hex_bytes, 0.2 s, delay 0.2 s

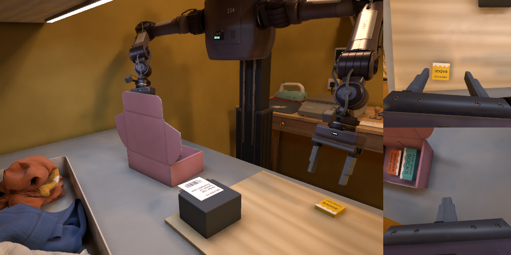R -233 280 1153, -4 93 -36, -88 14 45, 0. L 340 330 625, -27 95 -17, -53 0 85, 75. Base. Camera 442, -1 29 96, 100 4 0

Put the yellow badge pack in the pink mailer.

800800800800800800FFB7FA7FB80D800800800508800800800
